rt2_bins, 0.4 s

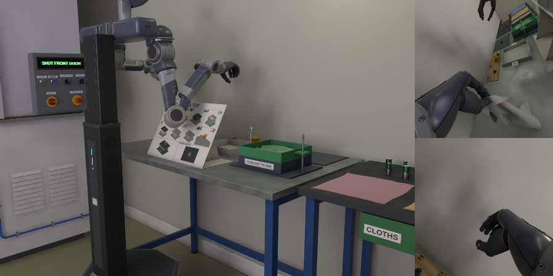R 490 -258 1234, 68 18 -71, 69 18 70, 21, tips 15 29 124, 21 65 126, 4 65 126, -13 65 121, -27 68 109. L 450 185 1130, 10 -18 -98, -48 85 -21, 0, tips 14 -39 124, 22 -51 126, 9 -54 127, -13 -47 122, -28 -49 109. Base. Camera -962 -1641 1270, 67 72 -17, 73 -68 -1

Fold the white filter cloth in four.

0 125 128 129 128 128 128 198 128 128 128 128 128 128 128 128 128 128 128 128 128 128 128 125 128 129 128 128 128 255 128 128 128 128 128 128 128 128 128 128 128 128 128 128 128 65 131 128
